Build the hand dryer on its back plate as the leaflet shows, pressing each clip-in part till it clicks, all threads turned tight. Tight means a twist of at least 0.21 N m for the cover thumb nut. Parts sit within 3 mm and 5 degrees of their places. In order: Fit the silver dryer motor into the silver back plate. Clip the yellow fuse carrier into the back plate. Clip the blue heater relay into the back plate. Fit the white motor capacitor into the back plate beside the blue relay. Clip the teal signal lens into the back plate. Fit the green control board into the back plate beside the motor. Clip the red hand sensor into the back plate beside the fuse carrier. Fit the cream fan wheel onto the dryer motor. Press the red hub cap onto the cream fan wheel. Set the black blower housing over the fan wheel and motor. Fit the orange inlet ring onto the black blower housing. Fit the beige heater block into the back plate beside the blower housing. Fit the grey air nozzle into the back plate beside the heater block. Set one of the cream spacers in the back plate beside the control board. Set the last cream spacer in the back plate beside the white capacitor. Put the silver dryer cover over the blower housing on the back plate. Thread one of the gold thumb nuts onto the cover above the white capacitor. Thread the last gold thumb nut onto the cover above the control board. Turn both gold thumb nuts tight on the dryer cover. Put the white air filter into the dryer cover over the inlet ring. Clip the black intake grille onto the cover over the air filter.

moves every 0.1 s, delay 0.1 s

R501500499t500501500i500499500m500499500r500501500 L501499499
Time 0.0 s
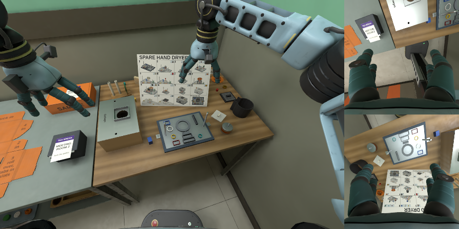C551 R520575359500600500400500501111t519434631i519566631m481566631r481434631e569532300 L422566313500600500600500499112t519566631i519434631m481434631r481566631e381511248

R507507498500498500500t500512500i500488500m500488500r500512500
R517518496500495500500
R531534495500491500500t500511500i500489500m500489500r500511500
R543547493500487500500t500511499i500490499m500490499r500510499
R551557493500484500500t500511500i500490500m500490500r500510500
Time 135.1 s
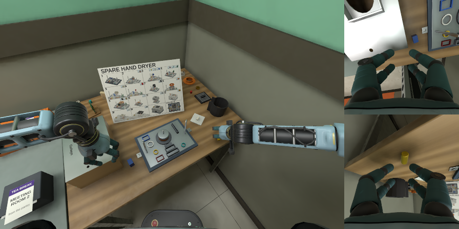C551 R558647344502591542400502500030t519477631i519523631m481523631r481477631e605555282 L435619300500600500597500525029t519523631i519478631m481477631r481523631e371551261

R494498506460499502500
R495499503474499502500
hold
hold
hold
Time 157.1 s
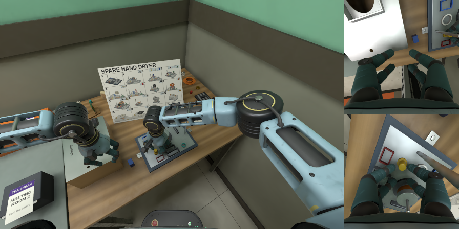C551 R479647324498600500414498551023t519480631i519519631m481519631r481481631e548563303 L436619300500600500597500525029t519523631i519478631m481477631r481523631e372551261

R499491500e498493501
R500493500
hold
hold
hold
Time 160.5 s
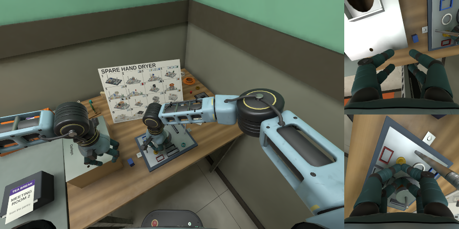C550 R478646325497600499414498551000t519493630i519506631m481506632r481494632e547562305 L435619301500600500597500525029t519523631i519478631m481477631r481523631e371551262

R501512498
R501508498
R501503498
R501498498
R501491498
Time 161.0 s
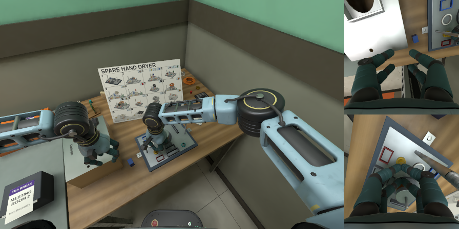C550 R478645324497600499414498551000t519493631i519505631m481506632r481494632e547562304 L435619300500600500597500525029t519523631i519478631m481477631r481523631e371551261

R501484498
R502481498m500490495r500511495
R502486498t500506497i500489494m500488494r500512494
Rt500507497i500488494m500487494r500513494
Rt500508496i500487493m500486493r500514493
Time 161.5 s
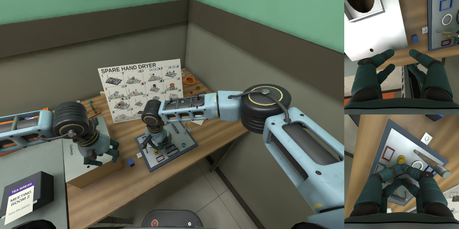C551 R478640324498600500414498551000t519493631i519505631m481506631r481494632e549559304 L436619300500600500597500525029t519523631i519478631m481477631r481523631e372551261

Rt500509496i500486493m500485492r500516492
Rt500510496i500484492m500484492
R503498499t500507497i500487494m500487494r500514494 Lt500506500i500494500m500494500r500506500
R514493500500500499500t500502499i500495498m500495497r500505497 Lt500507500i500493500m500493500
R527486503i500496498e523487502 L503500498r500506500
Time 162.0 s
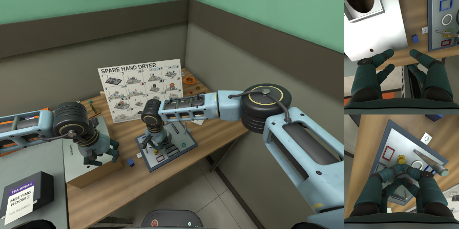C551 R479640324498600500414499551000t519493631i519505631m481506632r481494632e550558304 L436619300500600500597500525037t519527631i519474631m481473631r481527631e372551261

R545478505t500502499m500495497r500505497e538480502 L515503496499498500500m500497500r500503500
R558471507500500499500e551474499 L529507493499496500500
R567467508t500502499 L545514491500495500500
R570465508m500495498r500505498 L553520491502496501500
R568466507 L548528496507496502500
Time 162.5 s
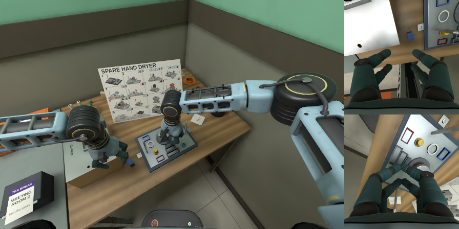C551 R500629327499600500414499551000t519492631i519505631m481506631r481494631e569550303 L447623298500600500595500530043t519529631i519471631m481471631r481529631e377552272

R563468506500500499500 L535535501512494504500
R552474505t500502499i500496498 L515544508516486506500
R539480503m500496498r500504498 L498549512518479507500
R524488502 L488546512516477506500
Re507495496 L486538510512480505500
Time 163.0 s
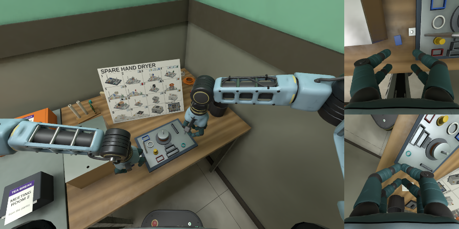C551 R519619329499600501414499551000t519492631i519505631m481506631r481494631e586545296 L453639301490598517588501547043t519529631i519471631m481471631r481529631e386560284

L489524506507487503500
R501499499 L494512503504493502500
hold
Rr500504498
hold
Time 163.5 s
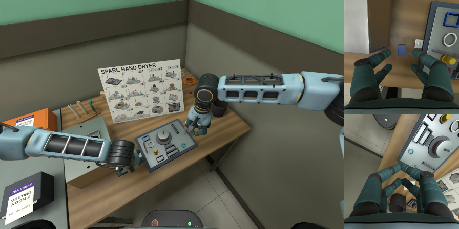C551 R520619329500600500414500551000t519492631i519505631m481506631r481494631e587544296 L450645303485597521582500557043t519529631i519471631m481471631r481529631e388564285

hold
Ri500497498
Rt500501499
hold
hold
Rt500502499
Rm500497498
Rr500503498
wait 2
L501509499
L501518499
L501523499
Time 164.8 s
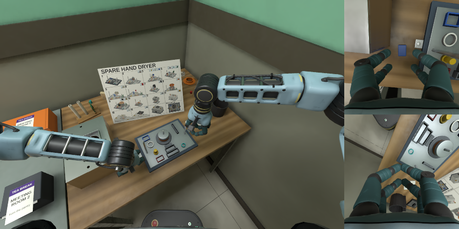C551 R520619329500600500414500551000t519492630i519505631m481506630r481493630e587544296 L450647303485597521582500557043t519529631i519471631m481471631r481529631e389565285

L501521500500499500500
L501514499
hold
Ri500496498
hold
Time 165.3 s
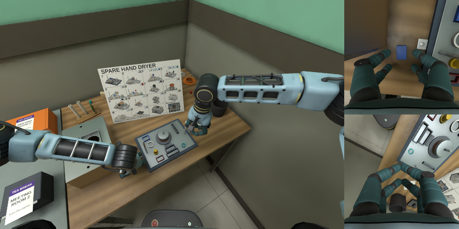C551 R520619329500600500414500551000t519492630i519505631m481506630r481493630e587544296 L451653303485597521581500558043t519529631i519471631m481471631r481529631e390568285

hold
Lt500495500i500505500m500505500r500495500
hold
Lt500495500r500495500
Lt500495500i500505500m500505500r500495500
Lt500495500i500505500m500505500r500495500
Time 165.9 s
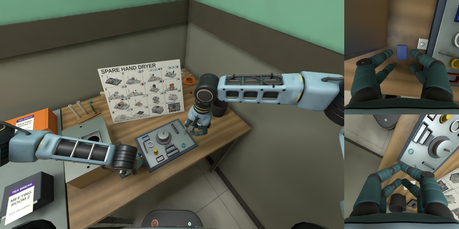C551 R520619329500600500414500551000t519492630i519505630m481506630r481493630e587544296 L451653303485597521581500558032t519524631i519476631m481476631r481524631e390568285

Lt500495500m500505500r500495500
Lt500495500i500504500m500505500r500495500
Lt500495500i500504500m500505500r500495500
Ri500497499 Lt500495500i500504500m500505500r500495500
Lt500495500i500504500m500505500r500495500
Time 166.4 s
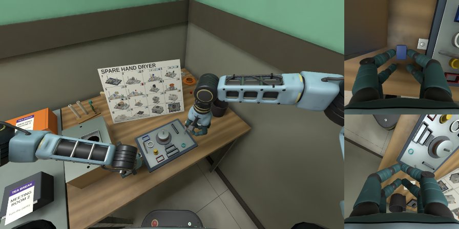C551 R520619329500600500414500551000t519492630i519505630m481506630r481493630e587544296 L451653303485597521581500558018t519516631i519481631m481483631r481517631e390568285

Lt500499500i500499500m500505500r500495500
Lm500505500r500495500
Lm500505500r500495500
Lt500490496i500514495m500511495r500488495
Lt500474486i500537479m500532478r500468478
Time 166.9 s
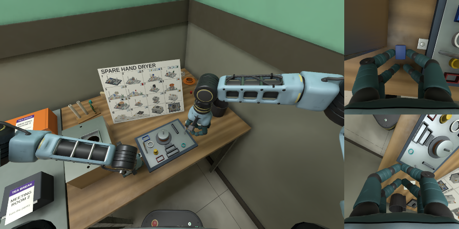C551 R520619329500600500414500551000t519492630i519505631m481506630r481493630e587544296 L451653303485597521581500558017t519514631i519481631m481491630r481509630e390568285

Lt500463474i500550458m500543458r500457457
Lt500462470i500552450m500542454r500458453
Lt500464472m500541455r500459455
Ri500496498
Lt500465473
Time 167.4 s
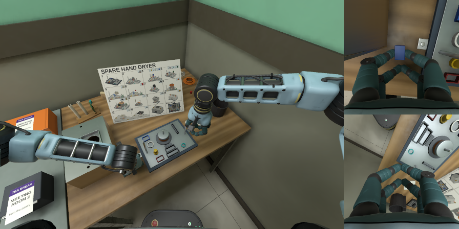C551 R520619329500600500414500551000t519492630i519505630m481506630r481493630e587544296 L451653303485597521581500558012t519511629i519483630m481495627r481504628e390568285

Li500552449
hold
L500497499
L500484500500501500500
L500467500500502500500
L501447502500505500500
L502432506500510500500
L503427514500522500500
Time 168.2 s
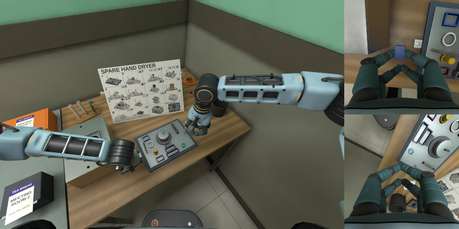C551 R520619329500600500414500551000t519492630i519505630m481506630r481493630e587544296 L451640304486597522584500554012t519511629i519483630m481495627r481504628e387562284

L504429522500535500500
L505440530500546500500
Re500500500 L506453534500552500500e488473487
L507471537500556500500e493482491
L507487538501557499500t500465474e496489494
